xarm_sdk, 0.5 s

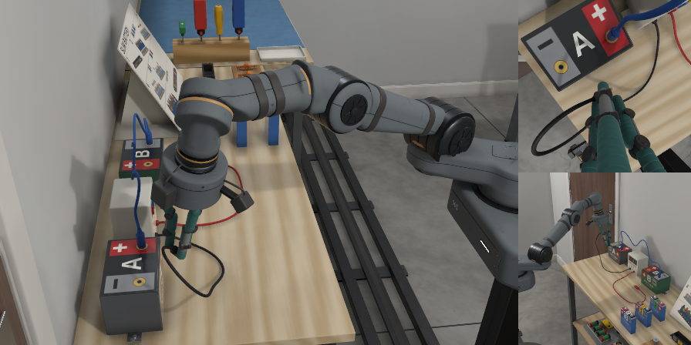R 703 70 144, 18 -20 -96, 21 -95 24, 19. Base. Camera 668 854 777, -11 -84 -53, -99 13 1
arm.set_servo_cartesian([702.9, 69.8, 143.9, 166.2, -7.6, 14.4])
arm.set_gripper_position(124)
base.move(0.0, 0.0, 0.0)

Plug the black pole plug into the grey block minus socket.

arm.set_servo_cartesian([734.8, 86.1, 163.8, 180.1, -20.6, -0.1])
arm.set_gripper_position(0)
